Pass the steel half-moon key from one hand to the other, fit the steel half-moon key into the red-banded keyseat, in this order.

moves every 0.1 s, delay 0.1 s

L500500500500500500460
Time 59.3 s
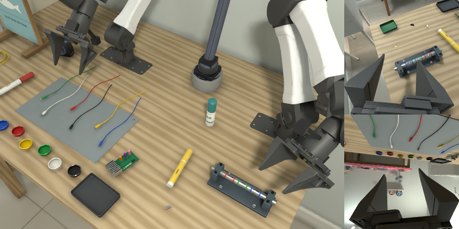C548 R423655427464561430593522472075 L554658336437563454455518587075

L498499499498503497460
L494498497494509493467
L489497495490515489500
L483496495487521486500
L480498495485525484500
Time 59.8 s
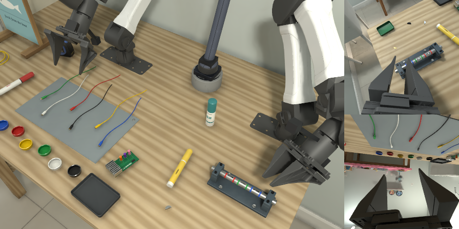C548 R423655427464561430593522472075 L551658336437566460473530592026

L478500495483529482500
L476502496483531482500
L475503498484532482500
L474503498484533483500
L474503497484534484500
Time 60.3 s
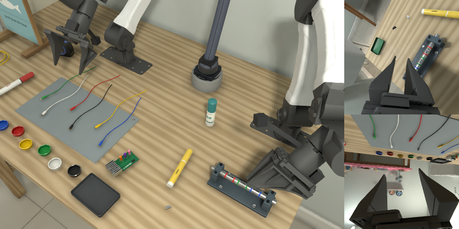C548 R423655427464561430593522472075 L540659336439575474529551581026

L475503498484535485500
L476503498485534486500
L477503499485535486500
L478504499485535487500
L479505500485536488500
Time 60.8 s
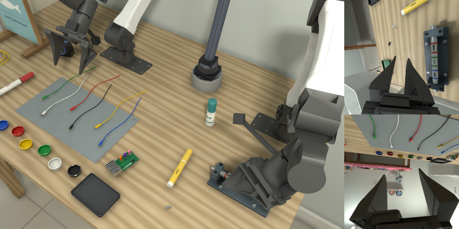C548 R423655427464561430593522472075 L528661335446583487575555537026

L480506500486537488500
L480506500486537489500
L480506500486537490500
L481506500487537490500
L481506500488537490500
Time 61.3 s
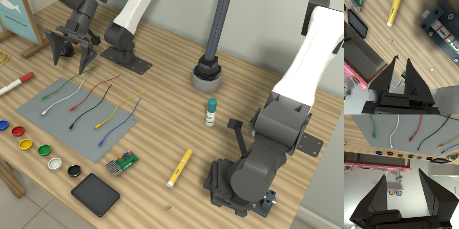C548 R423655427464561430593522472075 L519663336455589497587542475026

L482507500488537491500
L483507499489538492500
L484507499489538492500
L484508498490538492500
L485509499490538493500
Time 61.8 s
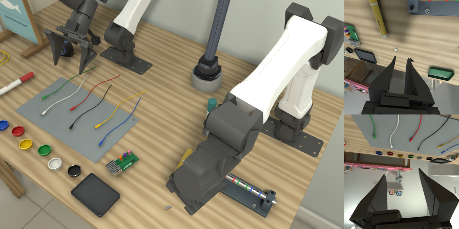C548 R423655427464561430593522472075 L511666335467594503559523423026

L486509498491539493500
L487509499491540493500
L487508499492539493500
L489508500492539494500
L489508499493539494500
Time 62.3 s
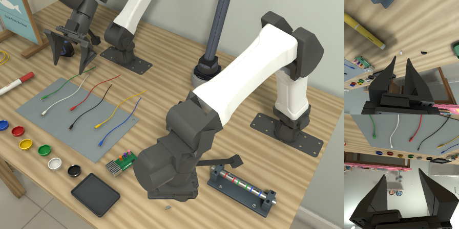C548 R423655427464561430593522472075 L506669335480598506503507400026

L490509499493540494500
L490510498494539494500
L494512500495539493500
L497515502496540492500
L498515503497541492500
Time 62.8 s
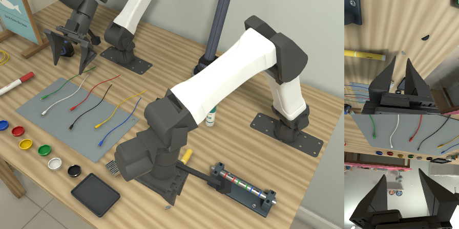C548 R423655427464561430593522472075 L502674334493600505443500418026

L498515503498540492500
L498515502498537492500
L498515501497532494500
L499515501498523495500
L500517501499515497500
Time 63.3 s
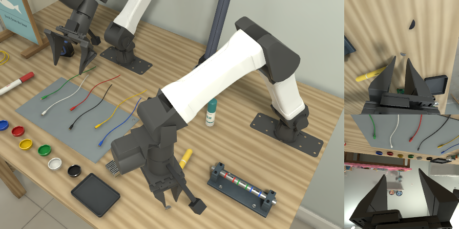C548 R423655427464561430593522472075 L500678334503600501409503459026

L499514501
L500511501500504498500
hold
hold
L500505501500501499500
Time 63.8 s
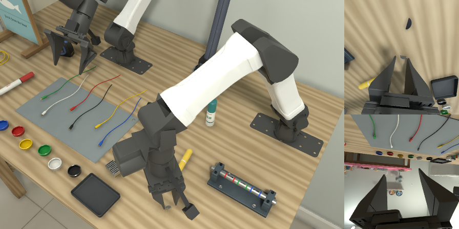C548 R423655427464561430593522472075 L500681334503600501407504464026

L496507501500499501500
L493510502501497502500
L497513504502497500500
L503515506
L504513505502500498500
hold
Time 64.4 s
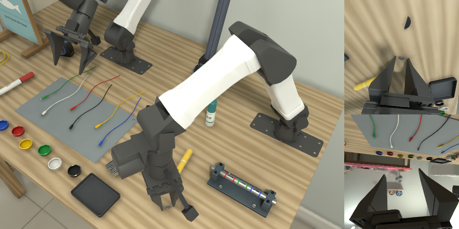C548 R423655427464561430593522472075 L499683335502600502408502461026

L501509504
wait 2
L501509504502500498497
hold
L502509504502500499497
hold
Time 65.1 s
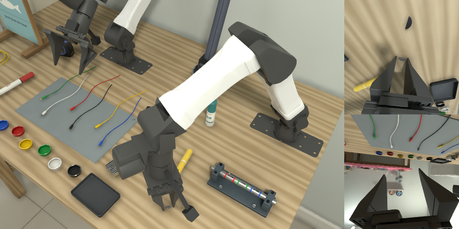C548 R423655427464561430593522472075 L499683334502600502408502461021

L501509505502500498497
hold
L502509504502500498497
hold
L502509504502500499497
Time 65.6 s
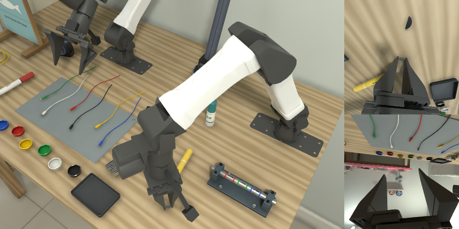C548 R423655427464561430593522472075 L499683334502600502408502461015

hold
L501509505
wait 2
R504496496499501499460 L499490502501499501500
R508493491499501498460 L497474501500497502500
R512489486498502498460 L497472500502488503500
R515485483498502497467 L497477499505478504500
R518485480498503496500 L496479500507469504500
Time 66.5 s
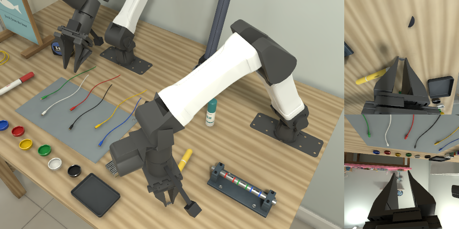C548 R428653423465562429594519470013 L500678335501600505414504450015

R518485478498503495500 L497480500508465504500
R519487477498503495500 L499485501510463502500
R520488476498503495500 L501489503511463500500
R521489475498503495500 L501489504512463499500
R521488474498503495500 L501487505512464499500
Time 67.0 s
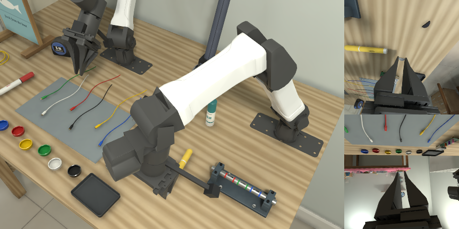C548 R436649414468563429594511467013 L499669336491598515450509414015

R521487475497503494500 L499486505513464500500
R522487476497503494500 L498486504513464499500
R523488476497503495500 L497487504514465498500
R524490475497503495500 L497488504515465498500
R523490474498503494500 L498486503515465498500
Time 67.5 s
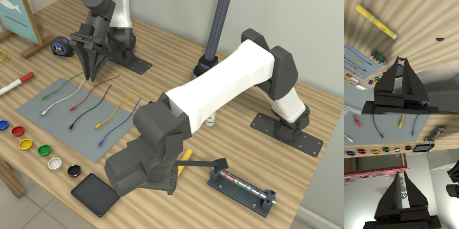C548 R448645402471564429593501463013 L498662338479594528509530405015

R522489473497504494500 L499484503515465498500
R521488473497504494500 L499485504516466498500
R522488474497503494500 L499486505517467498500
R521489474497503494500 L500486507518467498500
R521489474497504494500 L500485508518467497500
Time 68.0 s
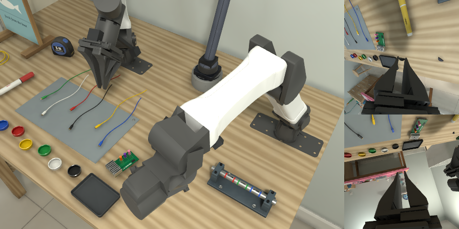C548 R458641391474564428591491459013 L498657340466587536557550434015

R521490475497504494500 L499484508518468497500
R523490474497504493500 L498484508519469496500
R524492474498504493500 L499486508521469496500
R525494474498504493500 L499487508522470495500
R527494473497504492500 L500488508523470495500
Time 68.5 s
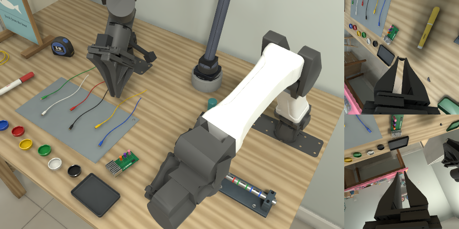C548 R469637379477564427587479455013 L497653344453577543582556488015

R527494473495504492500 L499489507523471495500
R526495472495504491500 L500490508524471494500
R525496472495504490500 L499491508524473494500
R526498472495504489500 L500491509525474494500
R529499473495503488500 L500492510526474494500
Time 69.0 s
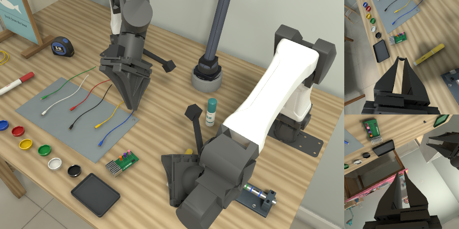C548 R480637368482563424580464451013 L497650348442566547580539545015

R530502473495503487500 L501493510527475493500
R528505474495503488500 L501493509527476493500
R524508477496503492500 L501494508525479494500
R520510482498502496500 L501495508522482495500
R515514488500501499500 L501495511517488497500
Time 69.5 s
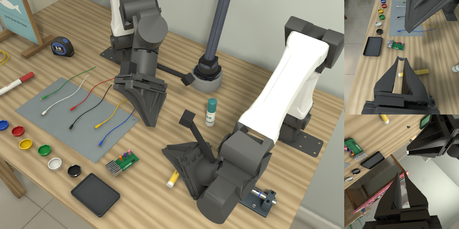C548 R490641359487562422572452450013 L497649352432554549560504580015

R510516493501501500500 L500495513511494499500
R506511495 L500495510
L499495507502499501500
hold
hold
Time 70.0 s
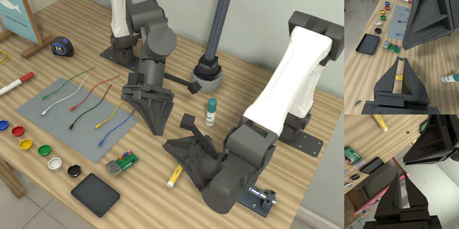C548 R493644358487562423572452449013 L497649355430551550555495583015

R507502493498501498500
R512502488497502497500
R511509489
R507514494500501500500
R504511496
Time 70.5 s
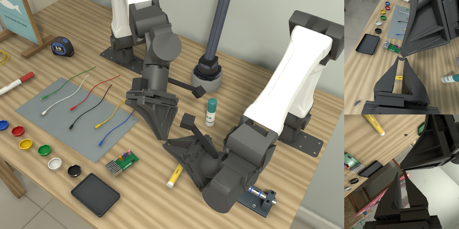C548 R496647355487562422570451449013 L497649355430551550555495583015

R503508498500501500500
hold
R501510500
hold
hold
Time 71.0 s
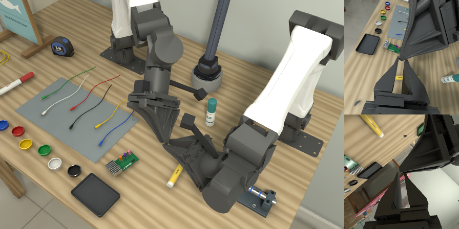C548 R496647355487561422570450449013 L497649355430551550555495583015

R501508499
hold
hold
R500506499
hold
R500506499501501500500
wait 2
R501505498500501500500
R500504498500501501500
hold
R500504498
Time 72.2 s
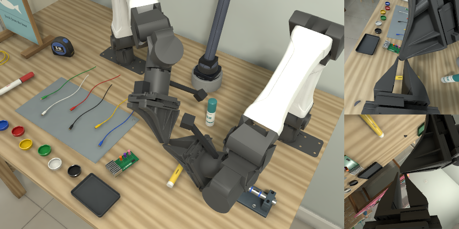C548 R496647355487561422570450449013 L497649355430551550555495583015

hold
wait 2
R498493499499500500500
R496484501498499499500
R497482502
R497484501
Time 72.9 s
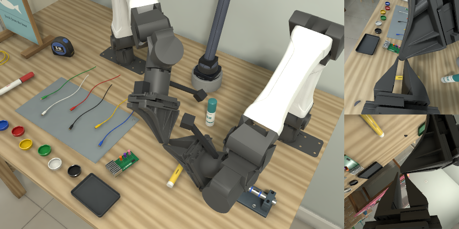C548 R495647355487561422570450449013 L497649355430551550555495583015

R498493498499500499500
R500500497
R502503497499500500500
R504505498500499500500
R502508500
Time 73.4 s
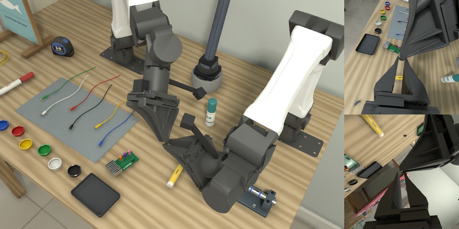C548 R496646355488561421570449450013 L497649355430551550555495583015

R502509500
hold
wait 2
R503509502502499500500
R503511503504499500500
R503511503
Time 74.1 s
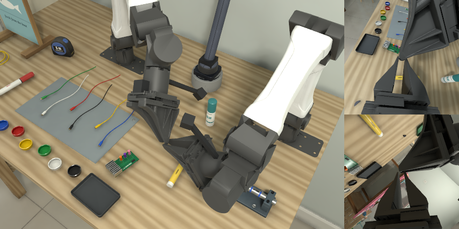C548 R496646355488561422570449450013 L497649355430551550555495583015

R503509503
hold
hold
R503505500501500500500
R502502498500500500500
R502501498499501500500
R502501497
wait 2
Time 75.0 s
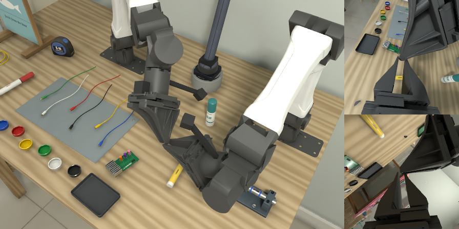C548 R496647355488562422570450450013 L497649355430551550555495583015

R500501497499501501500
R498501497
hold
R500501498499501500500
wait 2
R499502498500501501488
hold
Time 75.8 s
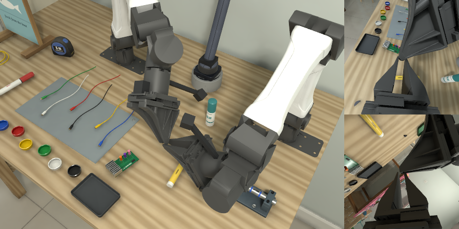C548 R496647354487561422570450449010 L497649355430551550555495583015

hold
hold
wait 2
L499496502500501502515
hold
hold
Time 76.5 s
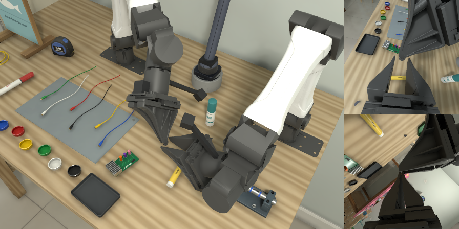C548 R496647354487561422570450449003 L497649355430551550555495583030

hold
R501500499500499501500 L504499499501500501500
R505498500502495502500 L512503495503498500500
R507497499504489505500 L518505490502494499500
R507496497505483507500 L522505484500489499500
R512497497506478509500 L525502482498485500500
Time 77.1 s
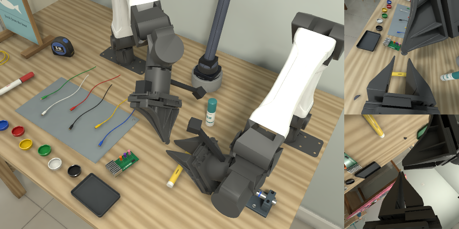C548 R498646355493563423578456457003 L502651352427551545549493587030

R518500498506474510500 L529501481498482500500
R523503497506471511500 L536502479498480500500
R524506495505471511500 L541505478500481499500
R528508495504470511500 L546506476500481499500
R532510495502469510500 L548505474501481500500
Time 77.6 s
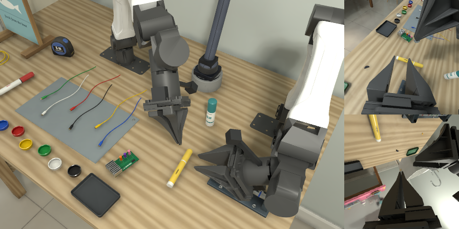C548 R507646353515569429596473493003 L519652341417552521521494598030

R534511496501469509500 L549502472501482501500
R534513496500469509500 L549501467500483502500
R533514496499469508500 L547501468500485502500
R532516496499468508500 L542501471500488501500
R530518496498468507500 L535499476500490501500
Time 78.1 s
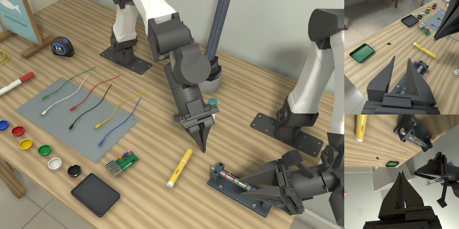C548 R522651351537572441591486540003 L540654327414552499495494600030

R529520496497469506500 L527498482500493501500
R529521496495469505500 L518498487500495501500
R529521494493469504500 L510499493
R525526495494473503500 L504499496
R519533498497482502500
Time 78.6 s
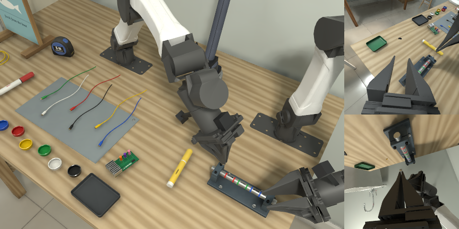C548 R533659348556571457563498578003 L548654323415552493488494599030

R514536500
R510531501500496500500
R507524502
R504518503
R503515503
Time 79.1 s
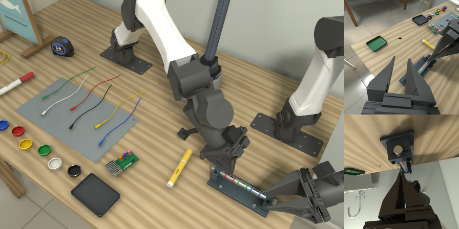C548 R537668348558570459558500582003 L548654323415552493488494599030

hold
hold
R506502504499497499500
R508495505496496498500
R507496505
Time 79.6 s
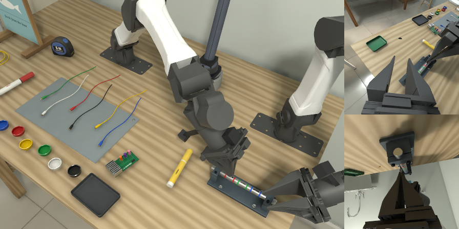C548 R538669348559569459557500582003 L548654323415552493488494599030

R504496504
R503493501
R503494502
hold
R503494502
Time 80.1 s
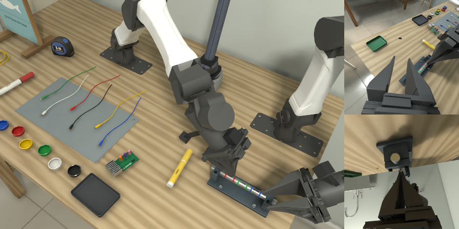C548 R538671349560569459556501583003 L548654323415552493488494599030

hold
hold
R499506508502499502500
R497518513505499504500
R496522515507499505500
R495524516
R495524516508499505500
hold
hold
R495525517
R494527517508499506500
R494531518509499506500
R493534520510499507500
R493534520
hold
hold
R493535520
R493536520
R493539522511499508500
R492542524512499508500
R492542524
R492542524
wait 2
R481541529515501511500
R471540533517503513500
R468543536519503514500
R469546539520503515500
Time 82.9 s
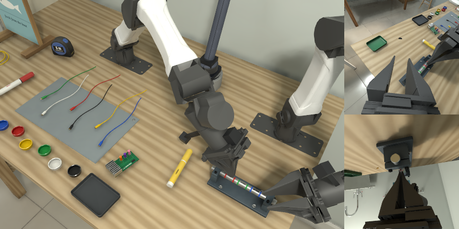C548 R537671349559569458557502582003 L548654323415552493488494599030

R471550540521502515500
R473554540522502515500
R472555540
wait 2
R482556536520501512500
R491557532518500509500
R495558528517500508500
R499558525516499507500
R502558524516499506500
R503558523515498506500
R503558523
hold
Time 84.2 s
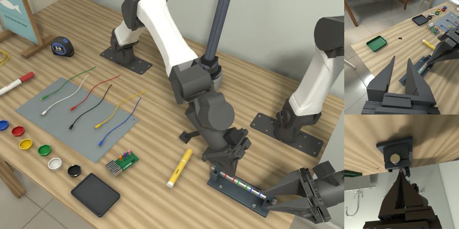C548 R538671349559569459557501582003 L548654322415551493488494599030

hold
R500531512507499503500
R498508503502500501512
R497503502501500500500
R498503502501500500500
hold
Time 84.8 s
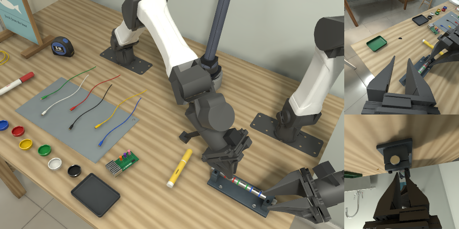C548 R537672349559570459557500582015 L548654322415551493488494599030

hold
hold
R497485501499500499504
R493473503498500499500
R487465511499499499500
R480462517500499500500
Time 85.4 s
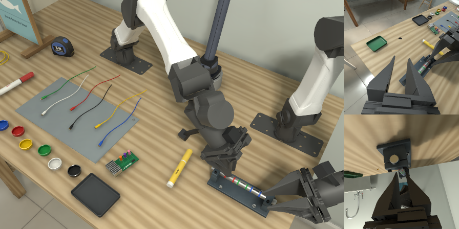C548 R535668350558570459557500582019 L548654322415551493488494599030

R473461522
R470462524
R472470522
R477480518
R485490512
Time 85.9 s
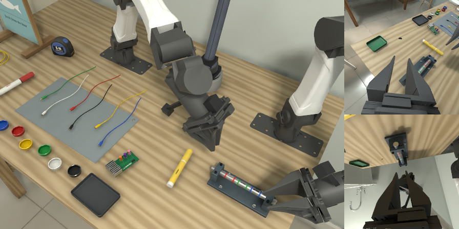C548 R524654358558570458557501582019 L548654322415551493488494599030

hold
hold
hold
hold
hold
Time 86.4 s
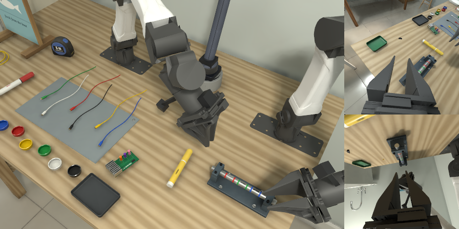C548 R523654359558570459557501582019 L548654322415551493488494599030

hold
hold
hold
hold
hold
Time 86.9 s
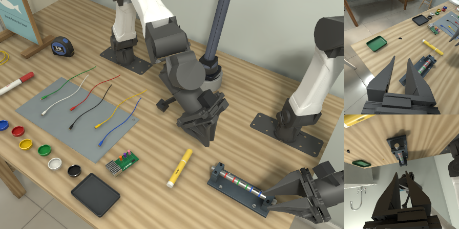C548 R523654359558570459557501582019 L548654322415551493488494599030

done
